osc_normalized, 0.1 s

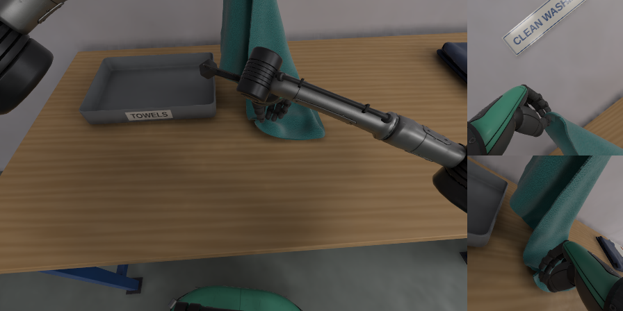R 556 -26 54, 4 -2 -100, 94 -33 4, 1, tips 14 39 123, 22 56 125, 4 54 124, -13 51 122, -28 53 109. L 704 26 375, 58 -1 -82, -82 1 -58, 1, tips 15 -41 122, 21 -58 125, 4 -57 125, -12 -52 121, -27 -54 109. Base. Head 5 45. Camera 150 7 449, 58 6 -81, 9 -100 -1

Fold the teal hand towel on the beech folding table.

[-0.001, -0.013, 0.015, 0.007, -0.006, 0.007, 1.00, 0.000, 0.000, 0.000, 0.000, 0.000, 0.000, 0.000, 0.000, 0.000, 0.000, 0.000, 0.000, 0.000, 0.000, 0.000, -0.009, 0.012, 0.002, -0.008, 0.007, -0.007, 1.00, 0.000, 0.000, 0.000, 0.000, 0.000, 0.000, 0.000, 0.000, 0.000, 0.000, 0.000, 0.000, 0.000, 0.000, 0.000, 0.000, 0.000, 0.000, 0.000, 0.000]
